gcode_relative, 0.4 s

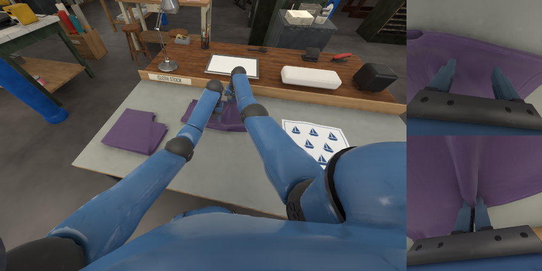R 763 -330 839, 16 0 -99, 40 91 7, 11. L 616 -172 869, 10 -4 -99, 41 91 0, 69. Base. Head -11 55. Camera 100 -14 1461, 56 -11 -82, -20 -98 0

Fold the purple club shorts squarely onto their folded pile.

T1 G91 G1 X-1.0 Y-1.2 Z3.7 A7.9 B-3.5 C-0.2 S6.0
T2 G91 G1 X-2.4 Y-6.5 Z0.0
